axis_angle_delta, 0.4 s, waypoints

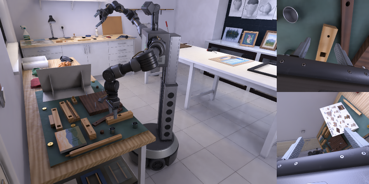R 550 -282 592, 60 62 -50, -1 -63 -78, 110. L 410 545 82, 1 0 -100, 41 -91 1, 66. Base. Camera 372 1572 736, -11 -89 -43, -99 12 1

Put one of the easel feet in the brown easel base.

right position: 0.0 0.0 0.0
left position: -1.5 -1.8 -1.1; rotation: 0.08 0.71 0.70 0.7
